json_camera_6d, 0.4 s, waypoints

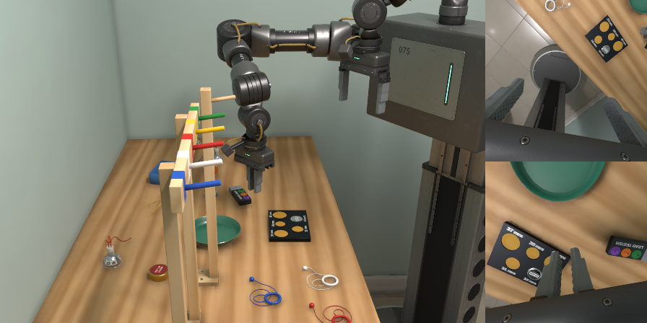R 34 72 1442, 2 91 41, -69 -29 67, 14. L 280 -141 1210, 1 91 41, -55 -34 77, 110. Base. Camera 769, -2 -91 -41
{"right": {"position": [0.034, 0.072, 1.442], "rotation": [-0.728, 0.295, -0.619, -0.686, -0.291, 0.667], "gripper": 0.014}, "left": {"position": [0.280, -0.141, 1.210], "rotation": [-0.837, 0.237, -0.493, -0.546, -0.338, 0.766], "gripper": 0.110}, "base": [0.000, 0.000, 0.000]}

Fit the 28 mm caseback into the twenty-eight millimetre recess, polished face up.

{"right": {"position": [0.034, 0.072, 1.443], "rotation": [-0.728, 0.294, -0.619, -0.685, -0.292, 0.667], "gripper": 0.014}, "left": {"position": [0.280, -0.142, 1.210], "rotation": [-0.838, 0.237, -0.492, -0.546, -0.338, 0.767], "gripper": 0.110}, "base": [0.007, 0.000, -0.026]}
